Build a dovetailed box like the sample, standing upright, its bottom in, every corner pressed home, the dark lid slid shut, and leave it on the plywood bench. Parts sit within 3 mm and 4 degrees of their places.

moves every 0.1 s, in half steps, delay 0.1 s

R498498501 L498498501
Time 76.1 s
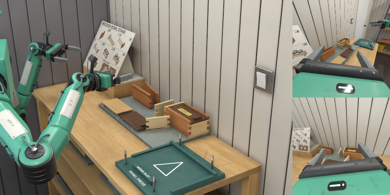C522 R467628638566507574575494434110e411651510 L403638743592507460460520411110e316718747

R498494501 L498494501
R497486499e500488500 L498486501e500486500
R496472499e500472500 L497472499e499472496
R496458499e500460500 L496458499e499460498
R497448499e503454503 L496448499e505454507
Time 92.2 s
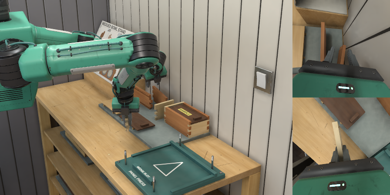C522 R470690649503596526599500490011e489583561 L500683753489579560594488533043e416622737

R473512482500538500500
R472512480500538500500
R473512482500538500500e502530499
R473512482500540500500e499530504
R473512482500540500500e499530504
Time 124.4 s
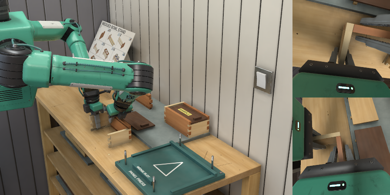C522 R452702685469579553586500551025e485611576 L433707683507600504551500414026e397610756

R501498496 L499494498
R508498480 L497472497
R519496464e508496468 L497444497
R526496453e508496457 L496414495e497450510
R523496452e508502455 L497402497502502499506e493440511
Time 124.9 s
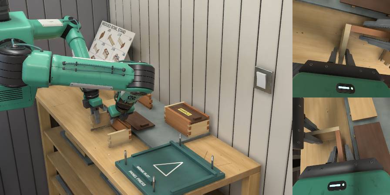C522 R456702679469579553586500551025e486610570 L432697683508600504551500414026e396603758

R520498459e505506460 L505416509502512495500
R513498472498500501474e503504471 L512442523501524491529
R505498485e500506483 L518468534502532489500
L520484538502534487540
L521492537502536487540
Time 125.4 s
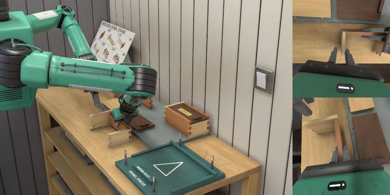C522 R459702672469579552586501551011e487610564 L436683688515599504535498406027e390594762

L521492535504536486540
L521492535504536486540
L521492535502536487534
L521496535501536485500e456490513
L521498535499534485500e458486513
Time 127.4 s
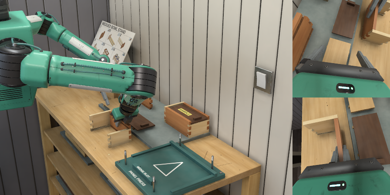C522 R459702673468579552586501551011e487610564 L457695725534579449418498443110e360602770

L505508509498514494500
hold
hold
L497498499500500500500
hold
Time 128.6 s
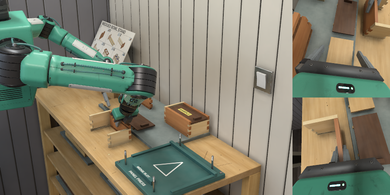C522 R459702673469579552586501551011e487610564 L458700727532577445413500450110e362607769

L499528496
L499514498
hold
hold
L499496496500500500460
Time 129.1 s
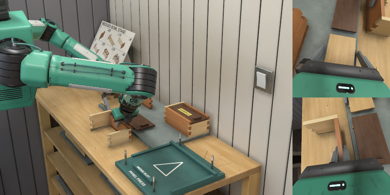C522 R459702673468579552586501551011e487610564 L458705727532577445413500450110e364610768

L499498496500500500460
L499498498500500500460
L499498498500500500490
L499498498500500500490
L499498498500500500490
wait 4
R499498496499500498500
R499496496499502496500 L497494497
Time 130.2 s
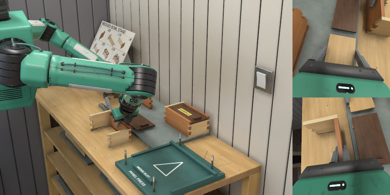C522 R459702673468579552586501551011e487610564 L458705727532577444413500450093e364610768

L496472495
L497444491
L489424470e484460510
L477420447e478456510
L467436423e479466507
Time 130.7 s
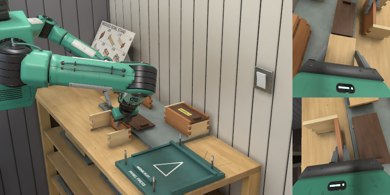C522 R459701673469580552586500550011e487609564 L457695725532577445413500450093e361605770

L459456408e487474505
L457470401
L456472399
L454478398
L453482396
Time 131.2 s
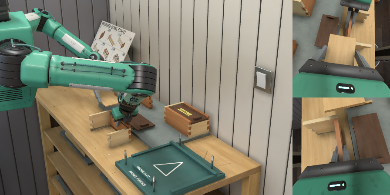C522 R459701672470580552586500550011e487609565 L447684702532577445413500450093e357598771

L455488397
L455492397
L453500396
L453506396500498500500
L454512398
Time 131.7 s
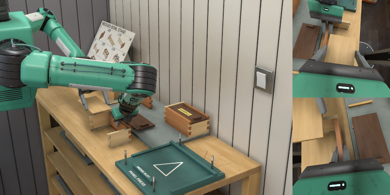C522 R459701672470580552586500550011e487609565 L435682675531577445413500450093e364599770

L455518397
L458526398e551584470
L464534403e552590461
L482554417e547592454
L501572436e541584454
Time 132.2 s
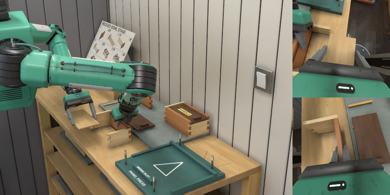C522 R459701672470580552586500550011e487609565 L424688649532577445414500449093e376620763

L520576466e530556464
L529566492e519530476
L525550506e512512487
L520532508e511502494
L510514503
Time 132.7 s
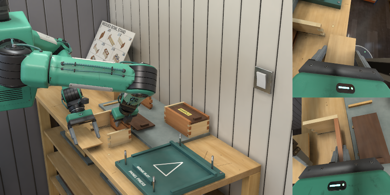C522 R459701672470580552586500550011e487609565 L429706642532577445414500449093e383634754

hold
hold
hold
hold
L504504505
L510508509499500498500
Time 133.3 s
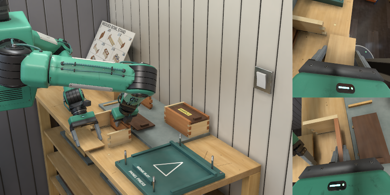C522 R459701672470580552586500550011e487609565 L430708642532577445414500449093e383634754

L510506509
L506504506
L508500504
L508498504
L510498503
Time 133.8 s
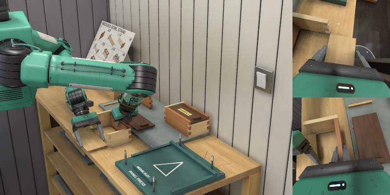C522 R459701672470580552586500550011e487609565 L432709644533577445414500449093e383633755

L508500504
L505498502
hold
hold
hold
L513498508
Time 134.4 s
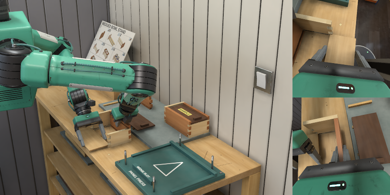C522 R459701672470580552587500550011e487609565 L434709645533577445414500449093e384632755

L529498517
L538498523e528468501
L537498521e530466500
L532498518e527470499
L524498515502500499513
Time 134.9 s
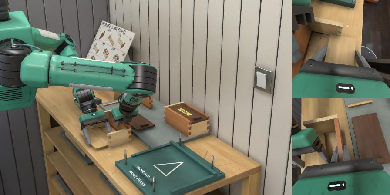C522 R459701673470580552587500550011e487609565 L441709649533577445414500449093e388627755

L511498507
L503498501
hold
L499498498
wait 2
L482478496
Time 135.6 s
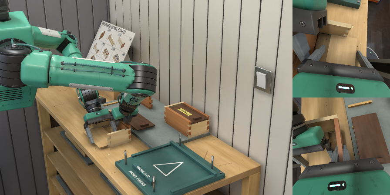C522 R459701673470580552587500550011e487609565 L445709652533577445414501449106e390624755

L464456494
L455434499500492500500e458486525
L456426507500482500496e448488527
L480440522500474500500
L505464532501466502487
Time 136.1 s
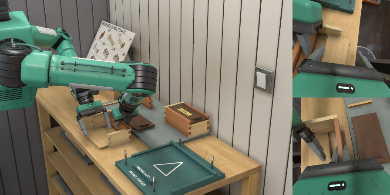C522 R459701672470580552587500550011e487608565 L437697652536577448417501444103e382622760

L522478539499462503500
L525482540499462503489
L525484540501464502500
L525484540501464502490e487506500
L525484540501462502500e492504501
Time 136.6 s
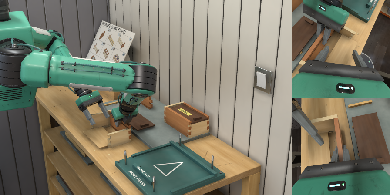C522 R459701672470580552586500550011e487609565 L441690663549578462440499420079e372624762

L525484540501462502489e496504499
L525484540501462502500e497506499
L525484540501462502489e501506497
L523484541501462502500e503506497
L523484541503462501489e508506497
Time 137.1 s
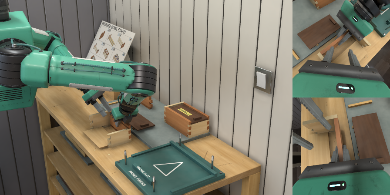C522 R459701672470580552586500550011e487609565 L448686674558579481471498404047e370626762

L523484541503462501500e509508497
L523486541501464502496e511504496
L521486541500464500500e513502495
L521488541500462500500
L521488541501462502500
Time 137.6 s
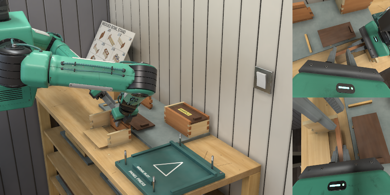C522 R459701672470580552586500550011e487609565 L455683686560580501505498400032e372627762

L520490540499462503500
L520490540499462503500
L518490540501462502500
L518490540501464502500
L518492540501464502500e523500492
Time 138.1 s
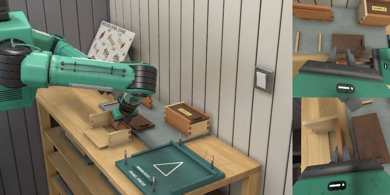C522 R459701672470580552586500550011e487609565 L461680697554581521539498408032e376629760

L518494540498462501500
L518494540498462501500
L518496540499462503500
L518494540501462502500
L518496538498462501500
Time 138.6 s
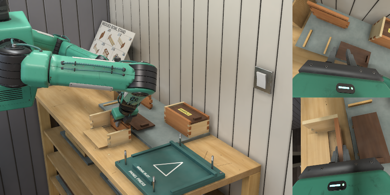C522 R459702672470580552587500550011e487608565 L466679708543583537568498427032e381630757

L518496538498464501500
L516498539499464503500
L516498539498462501500e528498488
L517500536498462501500e531488491
L517500536498462501500e533480493
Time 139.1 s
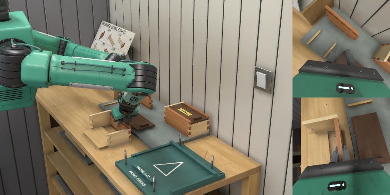C522 R459702672470580552587500550011e487608565 L471679719527584547589498454032e386631754

L515502537498462501500e533476493
L515502537498464501500e533476493
L515502537498464501500e530486489
L516502535498464501500e531488487
L516502533498462501500e533484486
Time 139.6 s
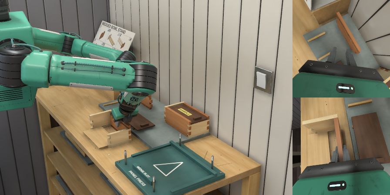C522 R459702672470580552586500550011e487608565 L476680730508585552599498487032e394626753

L516500535498462501500e533488484
L516502535498464501500
L516502535498464501500
L516502533498462501500
L515502531498464501500
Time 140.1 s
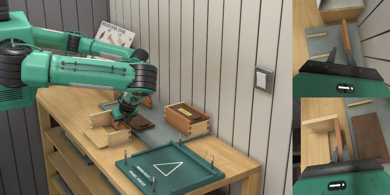C522 R459702672470580552587500550011e487608565 L481681740490586550598499522032e401624749

L514500529498468501500
L510500524500474500500
L508500516499480498500
L504500511500486500500
hold
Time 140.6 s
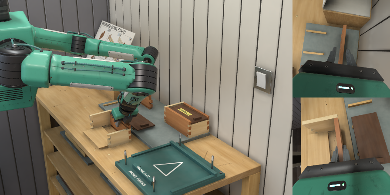C522 R459702672470580552587500550011e487608565 L485682747476587544588500548032e407624744

hold
hold
hold
hold
L499514496
L500532494
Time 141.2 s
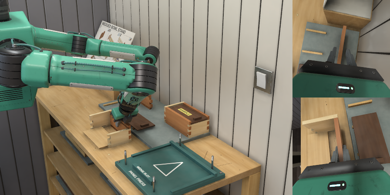C522 R459702672470580552586500550011e487608565 L485682748475587543586500550032e408624743

L500542494
L499542496
L499544496
L497542497
L497532497
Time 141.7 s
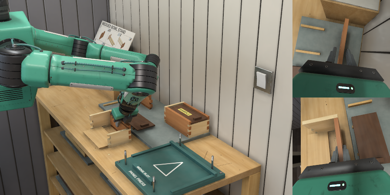C522 R459702672470580552587500550011e487608565 L485693747474587543586501550032e409629740

L497522499
L499510498
hold
hold
L497498497499502498468
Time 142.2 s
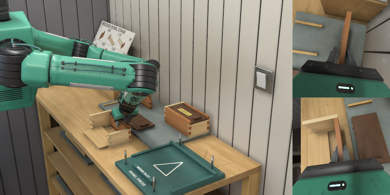C522 R459702672470580552586500550011e487608565 L485699747475587543587500550032e409631739

hold
L497498499502500499500
hold
hold
hold
L499470498500500500500
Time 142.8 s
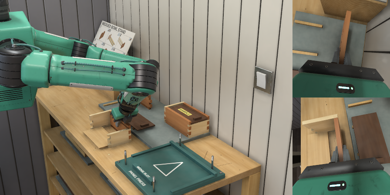C522 R459702672470580552586500550011e487608565 L485699747476587543587500550012e409631739

L497442497500504500500
L489424493500514500500
L482426490500524500500
L476448487500532500500
L474474486500536500500
